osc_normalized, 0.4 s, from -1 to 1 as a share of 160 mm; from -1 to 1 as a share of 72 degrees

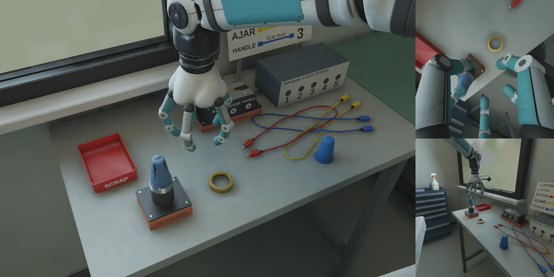R 508 251 201, 0 0 -100, -100 -1 0, 72, tips 0 -44 146, 42 -14 146, 26 36 147, -26 36 147, -42 -13 147. Base. Camera -30 404 702, 69 -22 -69, -31 -95 0

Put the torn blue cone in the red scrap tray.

[-0.079, 0.460, -0.036, 0.000, 0.000, 0.000, 0.09, 0.000, 0.000, 0.000, 0.000, 0.000, 0.000, 0.000, 0.000, 0.000, 0.000, 0.000, 0.000, 0.000, 0.000, 0.000, 0.000, 0.000, 0.000]
